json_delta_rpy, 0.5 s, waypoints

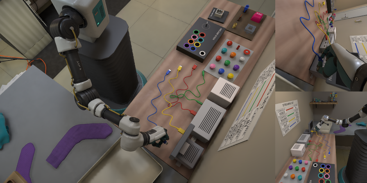R 602 -390 73, 62 -10 -78, 16 99 0, 5, tips 18 32 107, 18 59 108, 7 45 62, -10 43 56, -22 42 51. Base. Camera 627 -548 1012, -26 34 -91, 89 44 -9

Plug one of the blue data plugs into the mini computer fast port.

{"arm": {"position": {"x": 19.1, "y": -3.9, "z": -29.2}, "rotation": {"roll": -0.6, "pitch": 1.1, "yaw": 0.7}, "grip": 0.00, "thumb": {"thumb_x": 0.0, "thumb_y": 7.1, "thumb_z": -3.9}, "index": {"index_x": 1.6, "index_y": -9.2, "index_z": -5.4}, "middle": {"middle_x": 0.0, "middle_y": 0.0, "middle_z": 0.4}, "ring": {"ring_x": -0.1, "ring_y": 0.3, "ring_z": -0.2}, "little": {"little_x": 0.8, "little_y": -0.9, "little_z": 0.8}}}
